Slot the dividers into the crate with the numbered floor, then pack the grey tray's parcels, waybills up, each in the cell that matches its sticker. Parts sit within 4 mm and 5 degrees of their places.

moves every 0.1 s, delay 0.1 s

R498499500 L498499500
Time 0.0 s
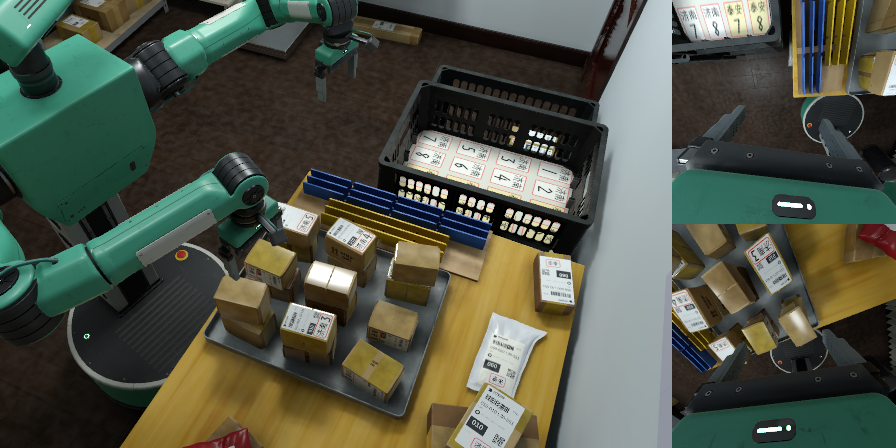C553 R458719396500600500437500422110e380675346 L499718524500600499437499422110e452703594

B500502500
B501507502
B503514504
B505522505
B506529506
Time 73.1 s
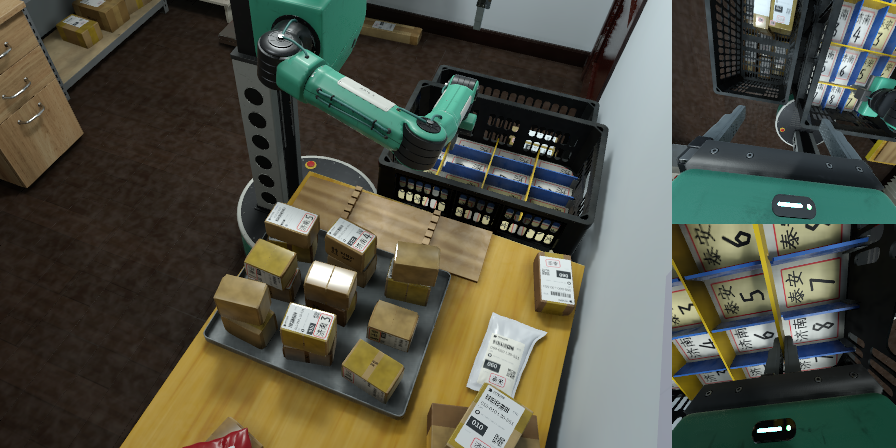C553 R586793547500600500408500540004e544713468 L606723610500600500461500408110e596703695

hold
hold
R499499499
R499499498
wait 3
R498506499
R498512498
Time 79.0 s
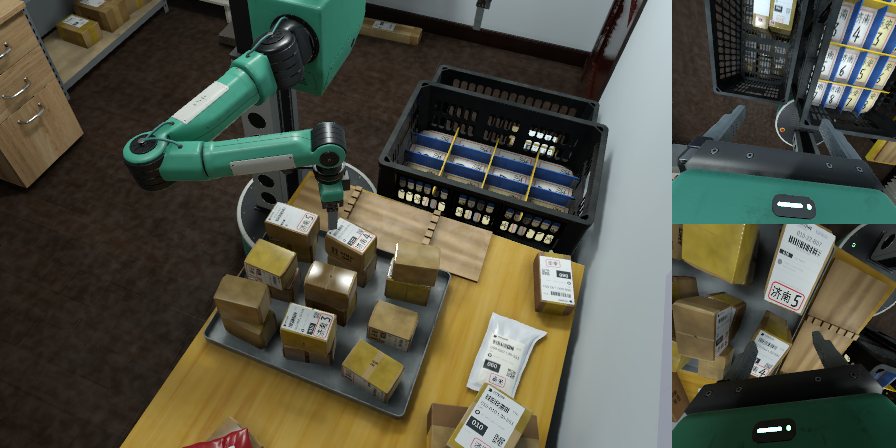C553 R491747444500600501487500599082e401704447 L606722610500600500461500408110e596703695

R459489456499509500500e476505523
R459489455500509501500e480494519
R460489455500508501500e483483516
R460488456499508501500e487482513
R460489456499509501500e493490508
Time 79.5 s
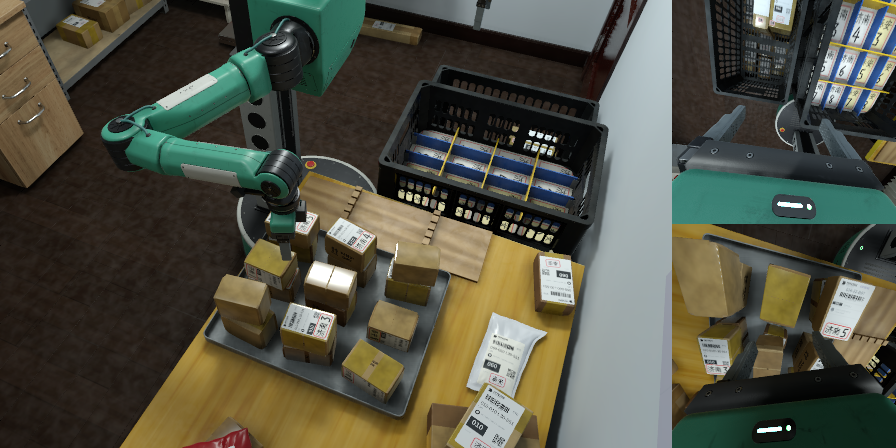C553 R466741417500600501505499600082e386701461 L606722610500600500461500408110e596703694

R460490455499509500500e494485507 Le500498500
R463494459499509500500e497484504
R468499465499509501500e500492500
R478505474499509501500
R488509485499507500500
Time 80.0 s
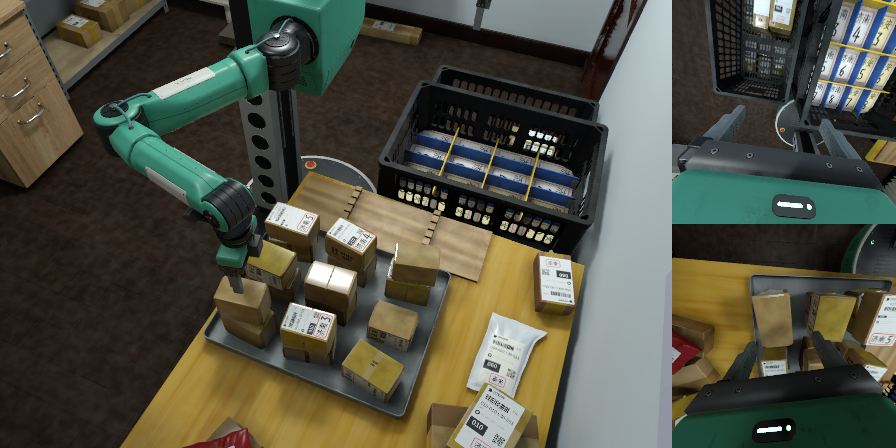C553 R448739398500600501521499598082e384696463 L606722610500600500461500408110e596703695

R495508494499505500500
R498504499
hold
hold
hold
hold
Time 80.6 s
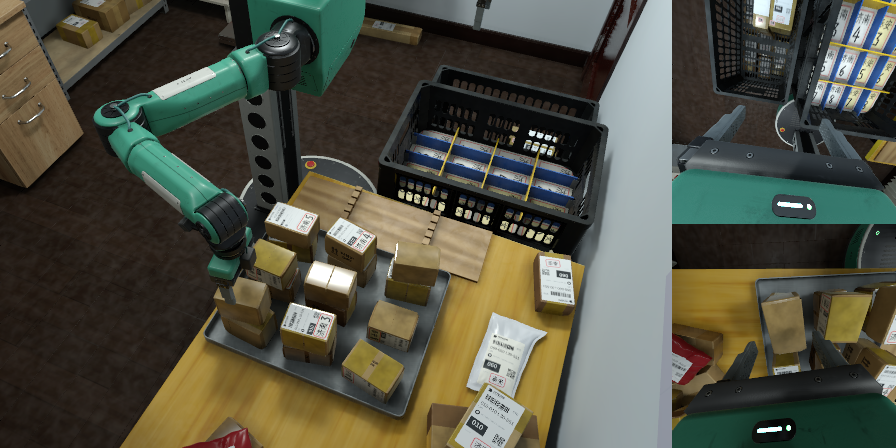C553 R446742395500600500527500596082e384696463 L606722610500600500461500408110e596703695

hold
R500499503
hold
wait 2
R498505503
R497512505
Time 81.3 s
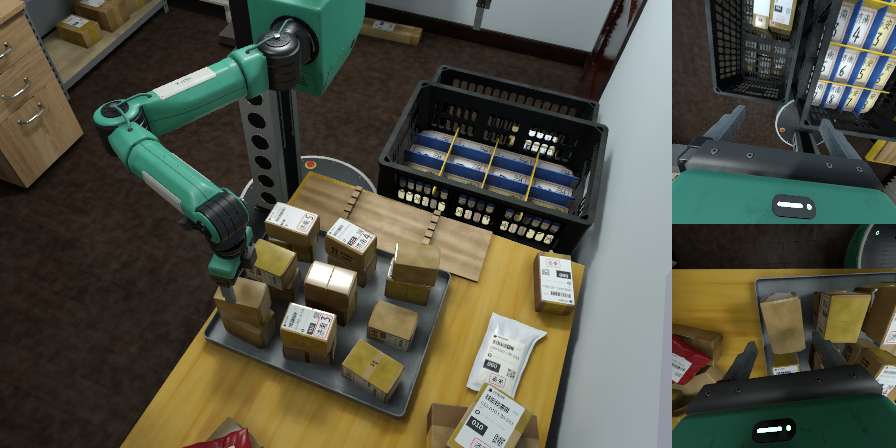C553 R447743395500600500527500596082e384696463 L606722610500600500461500408110e596703695

R497518505
R498520504e499505501
R499522502
R499521501
R499516501
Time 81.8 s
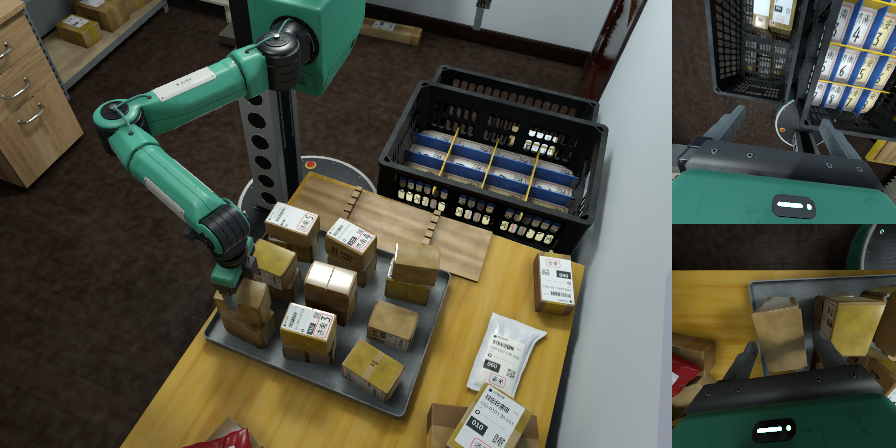C553 R446754397500600500527500596082e383697465 L606722610500600500461500408110e596703695

R499511501
R499505501
R500501501
hold
hold
hold
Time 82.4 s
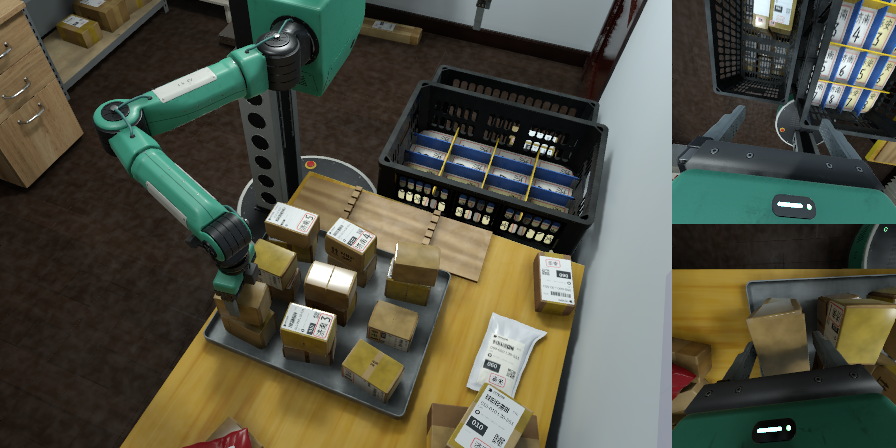C553 R446759396500600500527500596082e383697465 L606722610500600500461500408110e596703695

R499499501500500500496 L499500501500500500496
hold
R500499501500500500496 L500499501500500500496
hold
R499499502500500500496 L499499502500500500496
L499500502
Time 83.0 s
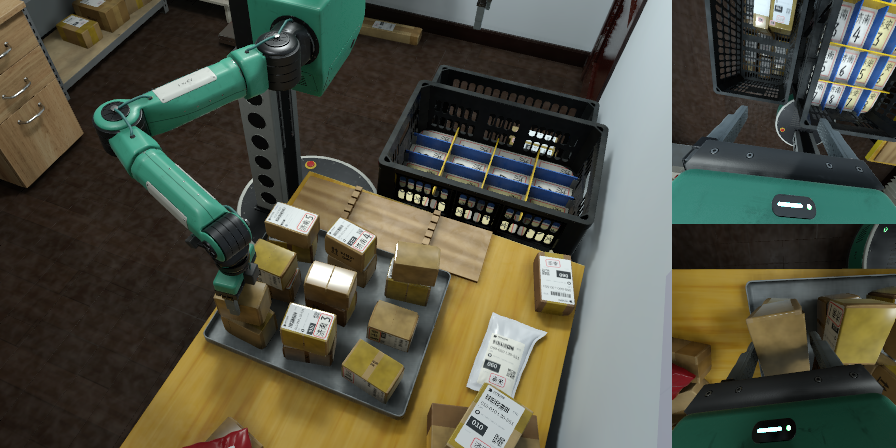C553 R446759396500600500527500596074e383697465 L606722609500600500461500408104e596703694

R499498501500500500496 L499500501500500500496
hold
R500499501500500500496 L500499501500500500496
hold
R500499501500500500496 L499499502499500500496
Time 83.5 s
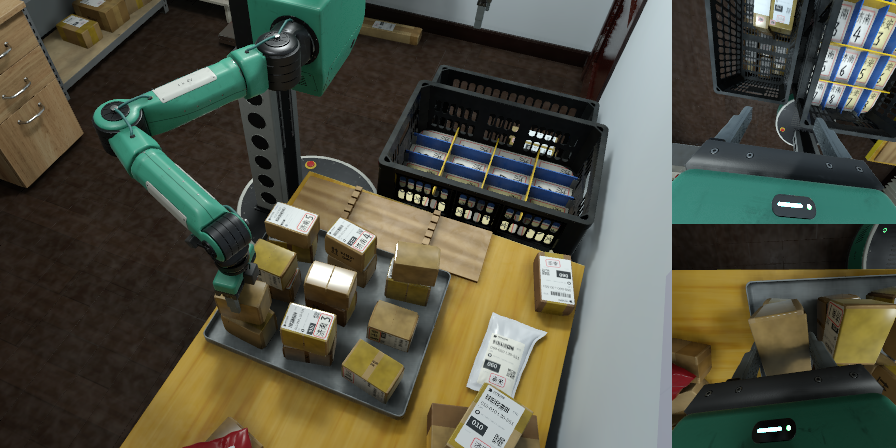C553 R446758397500600500527500596064e383697465 L606722609500600500461500408092e596703694

hold
L499500501500500500496
hold
hold
hold
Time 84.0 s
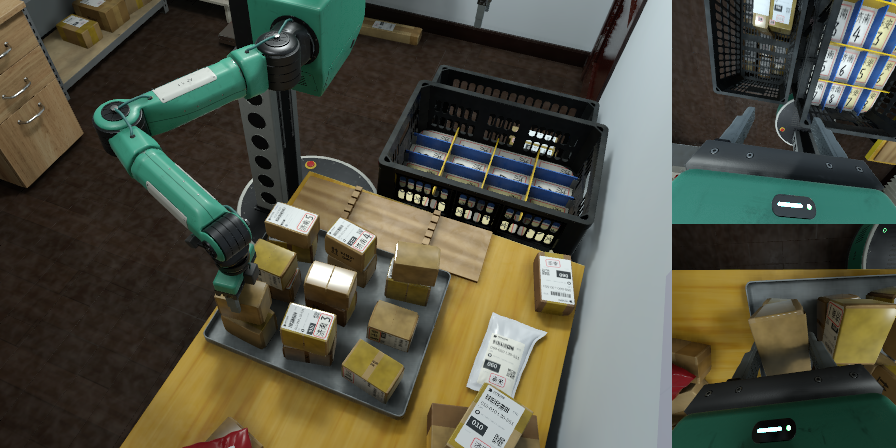C553 R446758396500600500527500596064e383697465 L606722610500600500461500408084e596703695

R499494501
R499486501
R500474501e500501500
R500461501500500499500e501501499 Le500499500
R509457508505500495500e503500495 Le500498500
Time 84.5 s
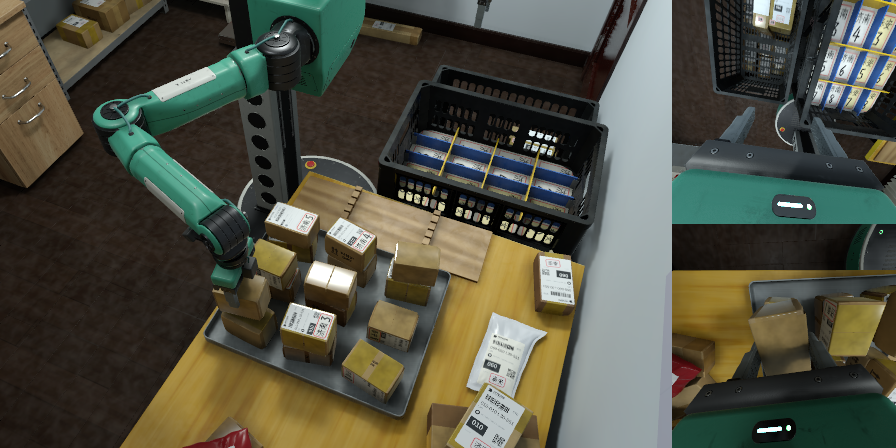C553 R446751396500600500527500596063e383697465 L606722609500600500461500408084e596703695

R524459520513500490500e507500490 Le500499501
R538466529517500486500e509493489 Le500499500
R547475535517501486500
R551482539516501487500
R552484540515501487500
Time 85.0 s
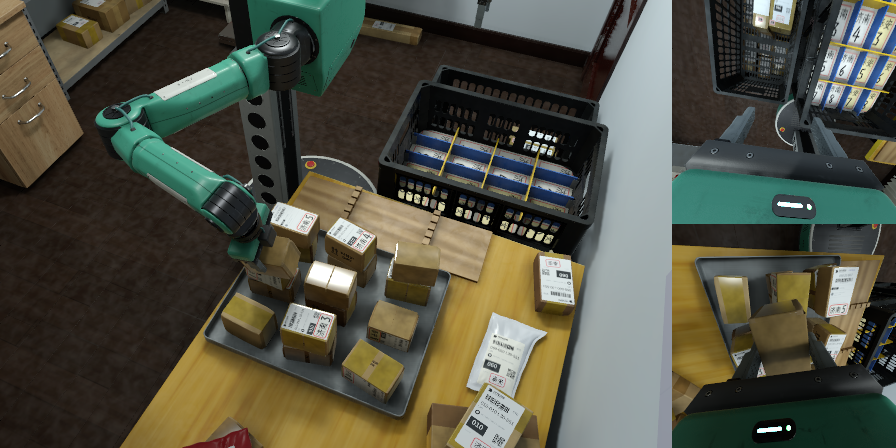C553 R464733410521595525525470592064e386696461 L606722609500600500461500408084e596702695

R552484541515500487500e511509487 L499496499498501501500
R552484541515500487500 L498489496495503503500e500493500
R552484540515501487500 L497483485492506506500
R551483539516501487500 L495479470488509509500
R551483539516500487500 L493479456485510510500
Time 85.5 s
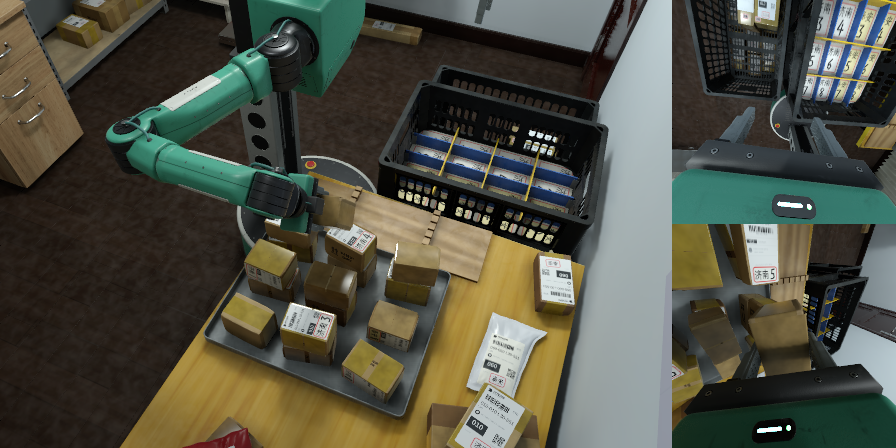C553 R493724431542576549514441580064e392700454 L605717604492599491455488411084e596700694

R551484539515500487500 L491481447484510510500
R551483539515501487500 L490483443483510510500e515489471
R551482539516501488500e521503484 L490484442483510509500e514491470
R550482539516501487500 L491483443482509508500e514505463
R551483538515501487500 L492484442482509508500e513511462
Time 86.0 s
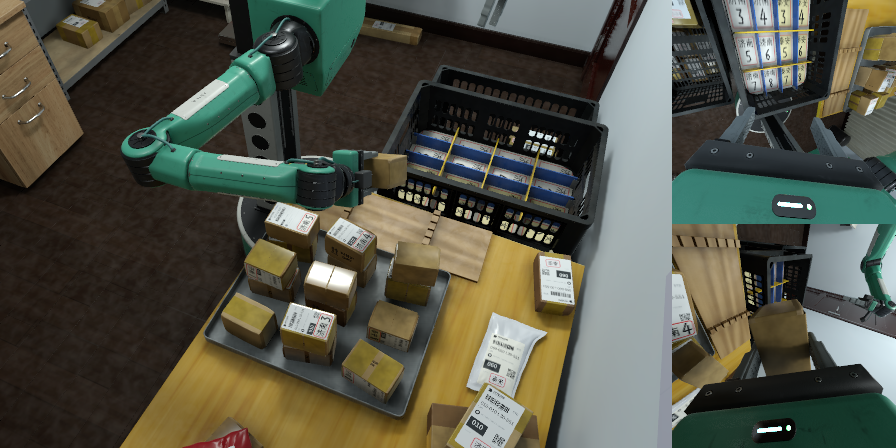C553 R521715452557548567498419559064e402700446 L600707573470589465445454430084e605699677

R551482538515501487500 L492483442482508507500e512516456
R550481538516501487500 L491483443481508507500e509521455
R549481538516501488500 L491483443480507507500
R548482538515501488500 L491482443480506506500
R548484537515501487500 L491484444480506505500
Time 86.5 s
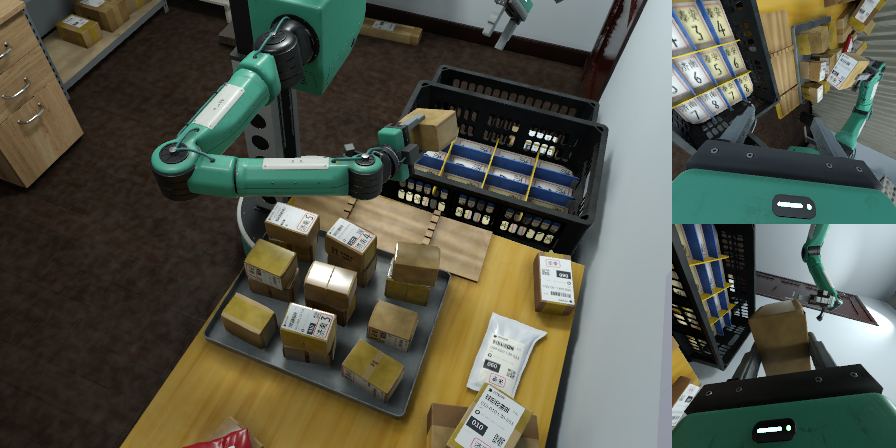C553 R549705472564512576477409534064e418699435 L596698541452567444445427461084e611707653

R549484536515500487500 L492484444480506505500
R545488534515500488500 L493488449480505505500
R538494529515501489500 L494494458481504504500
R528501522512501491500 L495500471485503503500e494521477
R515506513508501493500 L496505485490501502500
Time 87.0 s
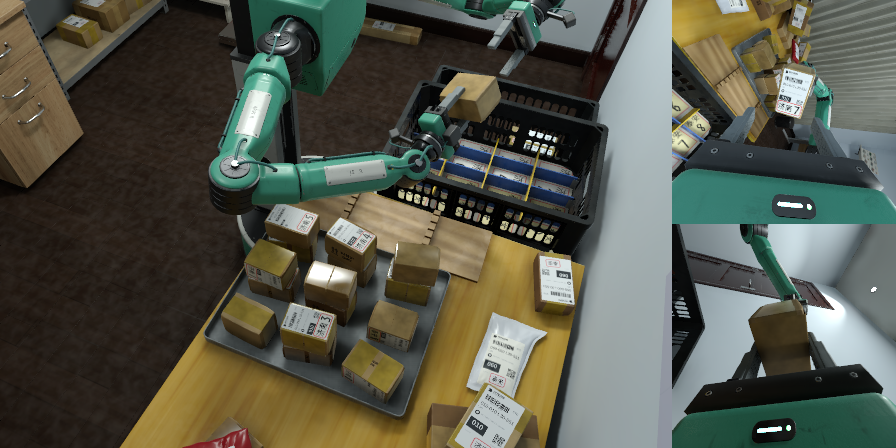C553 R573699489563476574456411508064e447698426 L592692513440539430450414495084e609718629

R506506507505501496500 L498505495493500501500
R501503504 L498502500
R500501502501500499500 L499500501
hold
hold
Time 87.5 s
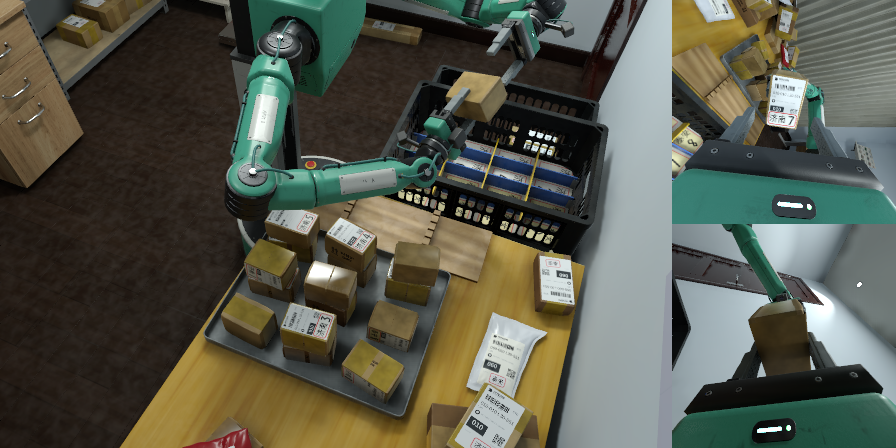C553 R576702491562468572451413503064e454703426 L592694510439532428451413503084e608724627

hold
R499498502 L499499502500501500500
hold
hold
L495501495
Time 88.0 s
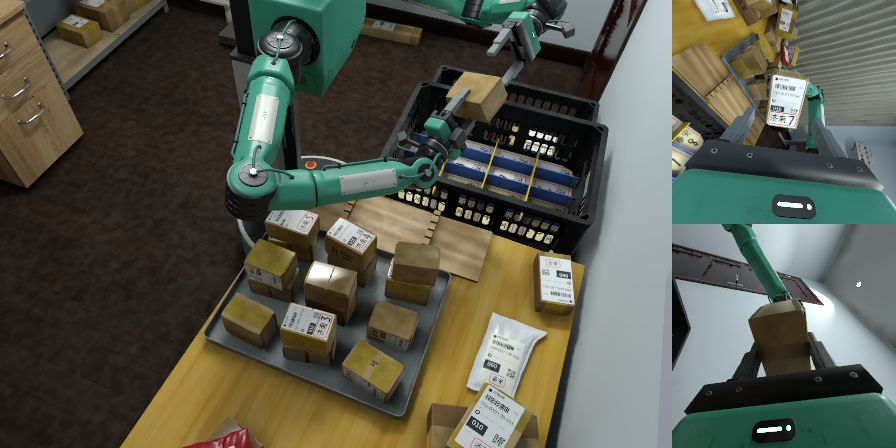C553 R576702491562468572451413503064e454703426 L592694510438532428451413503084e607724627

L491503489500500501500
L487504485
L486505484499501501500
L485506484
L486506486
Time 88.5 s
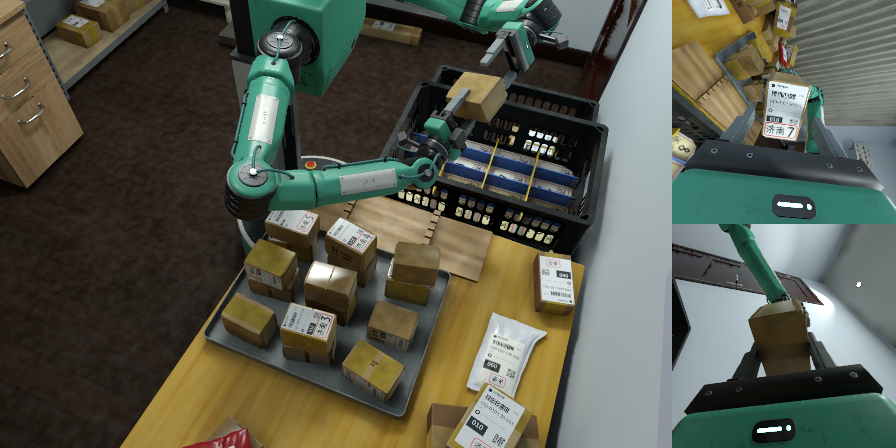C553 R576702491562468572451413503064e454703426 L586697502437531429453412504084e606726621

L488504489
L492503493
L495501497
L498500500
L499499501
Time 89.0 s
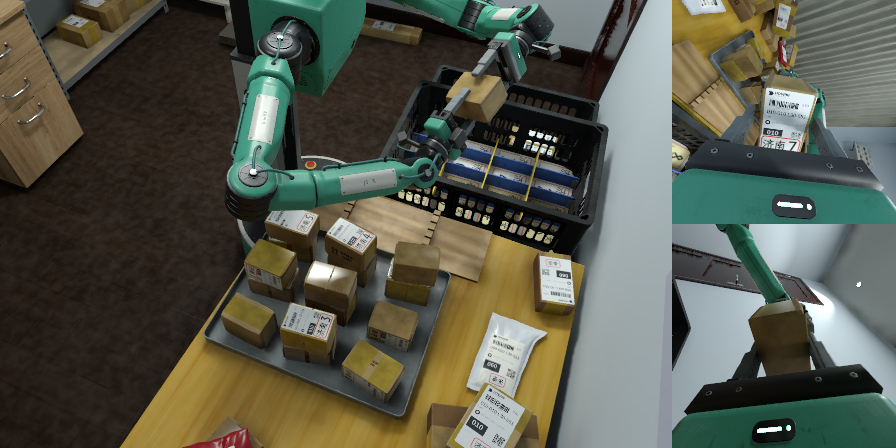C553 R576702491562468572451413503064e454703426 L582699497437531428453412504084e605727616

hold
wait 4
L500499504
hold
hold
hold
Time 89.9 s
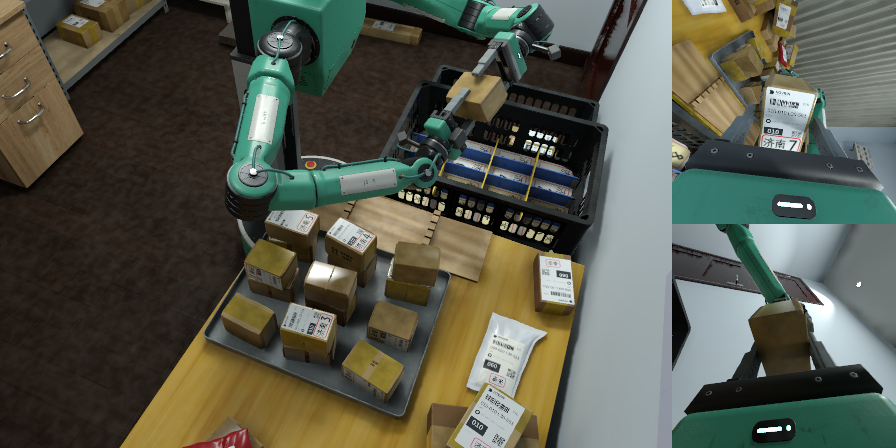C553 R576702491562468572451413503064e454703426 L582699497437531428453412504084e605727617

L499499501500500500496
hold
L499499502500500500496
hold
L499499502500500500496
hold
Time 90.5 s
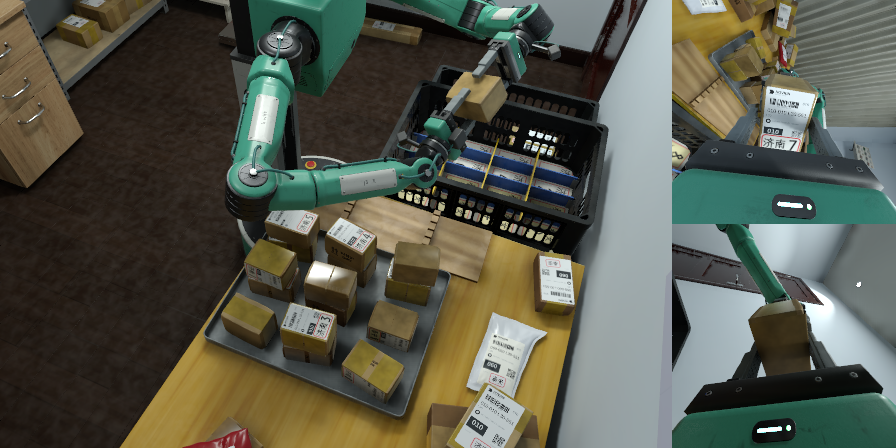C553 R576702491562468572451413503064e454703425 L582699497437531428453412504076e605727617

L500499501500500500496
hold
L499499502500500500496
hold
L499499502500500500496
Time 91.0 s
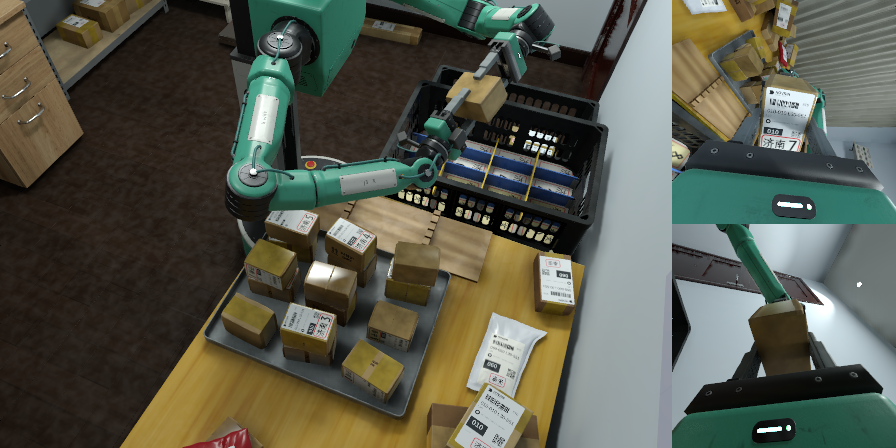C553 R576702491562468572451413503064e454703425 L582699497437531429453412503064e605727617

hold
hold
hold
R499498502500500500526
hold
hold
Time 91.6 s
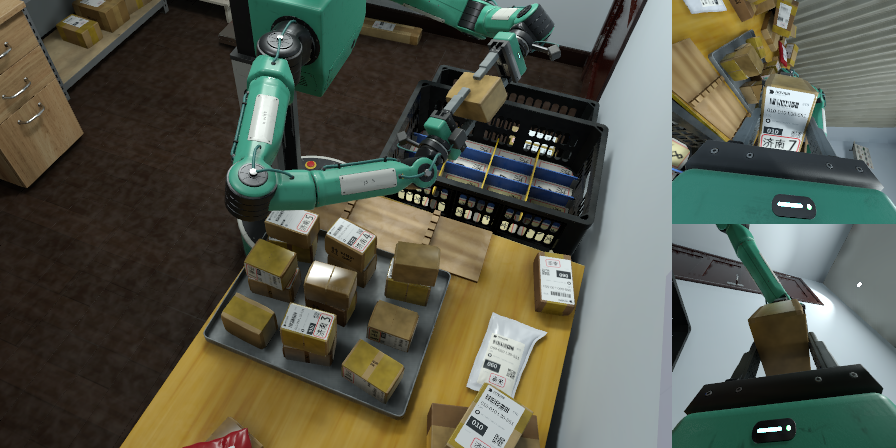C553 R576702491562468572451413503077e454703426 L582699497437531429453412503063e605727617

hold
R497501499
R493503493
R487505486
R482505480498500502500 L499498501
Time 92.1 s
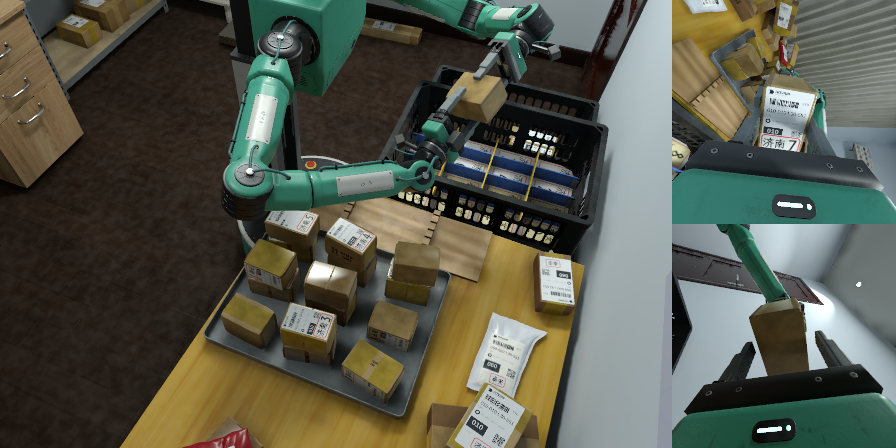C553 R574703488562468572451413503089e452703426 L582699497437531429453412503063e605727617

R475503478494500506500 L499501504501500500500
R467501480487499512500 L499508511504499499500e503498510
R459504482482499517500 L499517521508498498500e505497520
R453511481481500519500 L499527532513497497500e506497528
R449519478482500518500 L499536539517497496500e506496533
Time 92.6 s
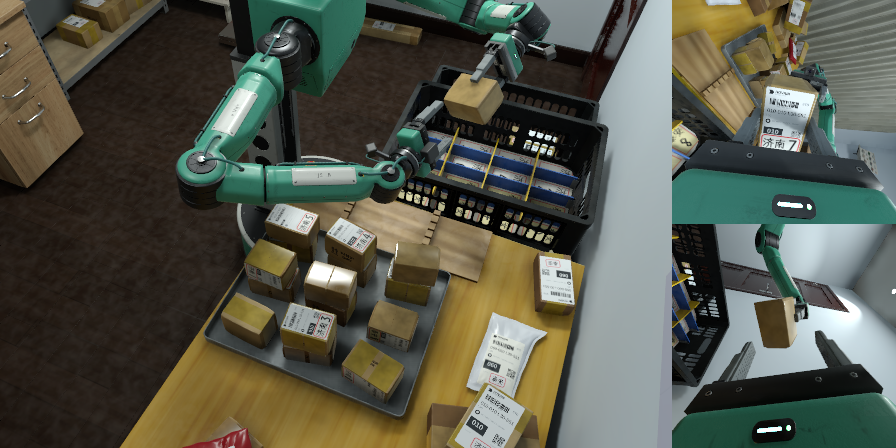C553 R556706476565497576470407522089e431699430 L582705503440539431451413493063e606726622

R447522476483500517500 L499541544520496495500e506493537
R447522476483500517500 L499544546521494494500e505490539
R446522476483500517500 L499545547521493493500e503491536
R446521476483500517500 L499543548520493493500e501492533
R446521476483499517500 L500543547520493492500
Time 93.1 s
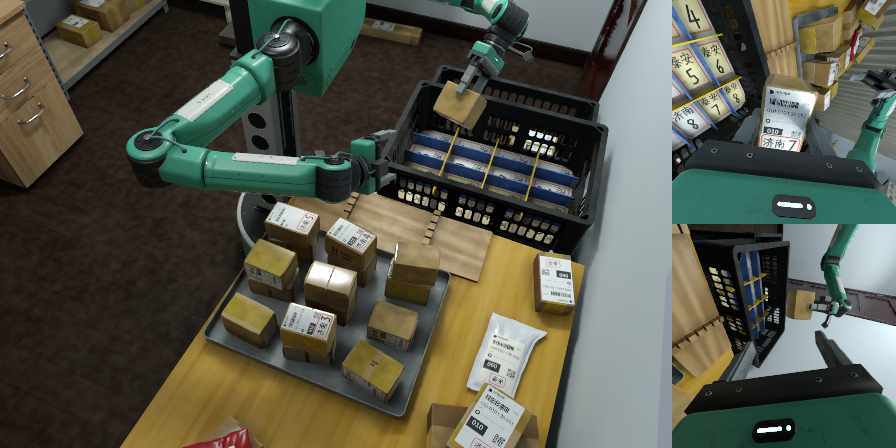C553 R524720461559545567504416554089e401698447 L581732530455572448444431453063e609721647

R445521476483499517500e474497521 L500543547520492492500
R445521475483500517500 L500543548520491492500
R445520474482500517500 L499542548519490491500
R444520474482500517500 L500541548518490490500
R444519475483500516500 L500541547518490489500
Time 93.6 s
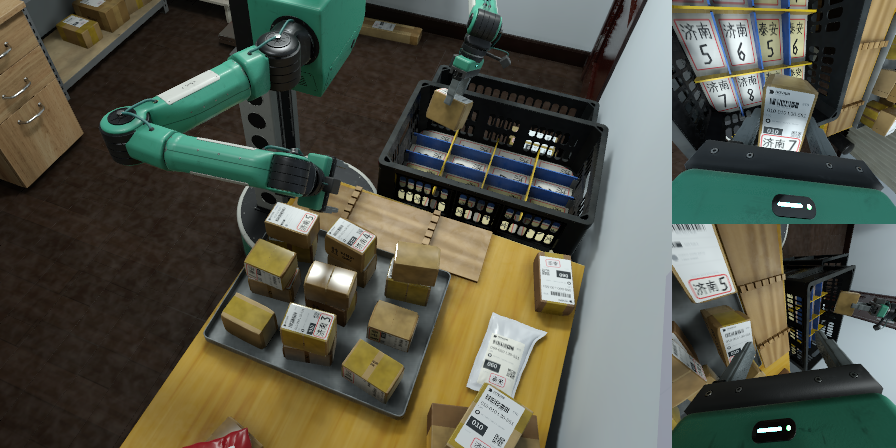C553 R493731446540580545528443577089e387694460 L581757556476593473447464423063e607719661

R444518474483500516500e483490522 L500542546517490489500
R444519473482500517500 L500540541516490489500
R445520474482501517500 L500536533514491490500
R449520476483501516500 L500530524510493492500
R458520480485500514500e491490516 L500521514507495495500
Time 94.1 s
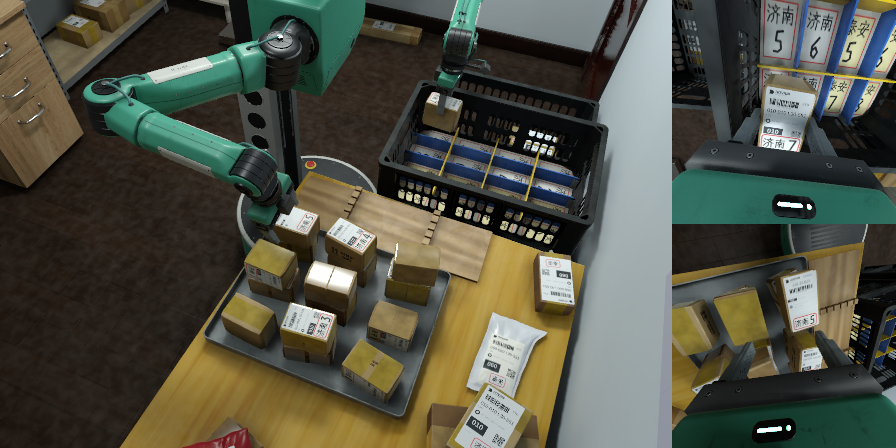C553 R466741432516597517542478588089e379688471 L581777575497600497457496410063e606721666

R469520486488500511500 L500512506504497497500
R482517492491500508500 L500505502
R492511497495500505500
R497505500
R499501501499499501500
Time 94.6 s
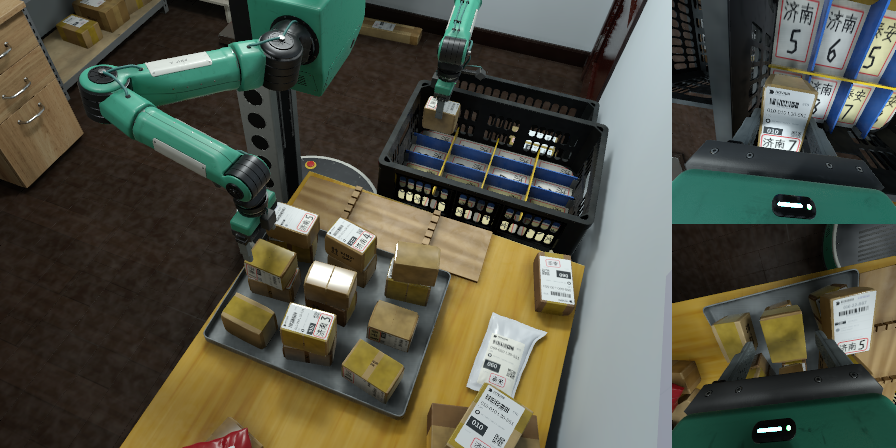C553 R454751426500600501544499590089e377684477 L582782577500600502461502408063e605723666

hold
hold
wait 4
R500506502 L500506500501500500500
R499514502 L500514499e500505495
R499519502 L500521499e499507496
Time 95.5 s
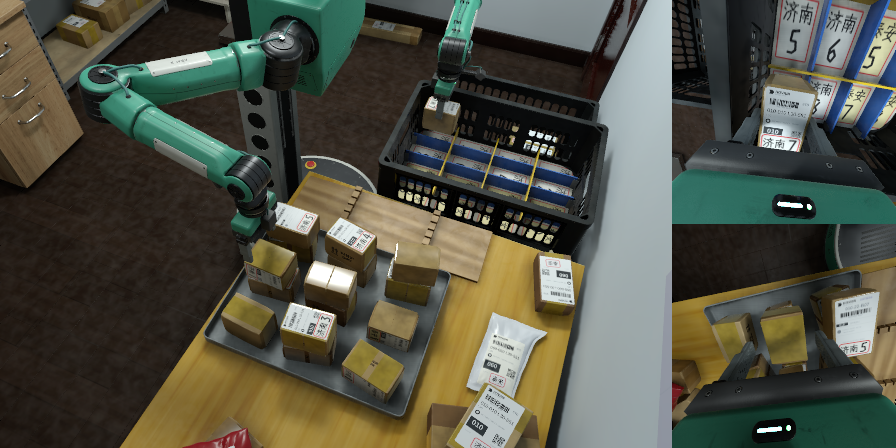C553 R454752426500600500544500590089e377684476 L582783577500600503461502408063e605724665

R499521502 L500523501500499500500
R500521502 L499522502
R499520501 L500519501
R499517501e500505497 L500514501
R500511501 L499510501
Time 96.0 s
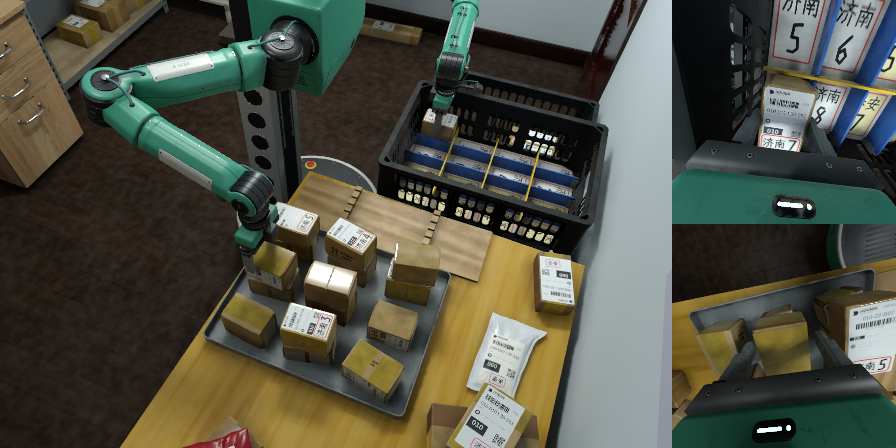C553 R454764427500600500544500590089e378684474 L582795577500600503461503408063e604729664

R500505501 L499505501
hold
R499499501 L500500501
hold
hold
hold
